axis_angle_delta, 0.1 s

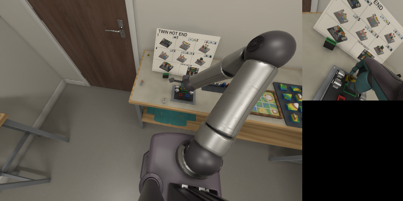R 544 11 43, 5 -1 -100, 99 -11 5, 10, tips 13 28 125, 17 64 127, 7 44 74, -9 41 66, -21 40 60. Base. Camera 6 162 791, 46 7 -88, 14 -99 0

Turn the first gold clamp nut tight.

position: 0.0 0.0 0.0; gripper: 0.3; thumb: -1.2 0.6 0.0; index: 1.1 -0.6 0.0; middle: 0.0 0.0 -0.1; ring: 0.0 0.0 -0.1; little: 0.0 0.0 0.0
base: 0.0 0.0 0.0
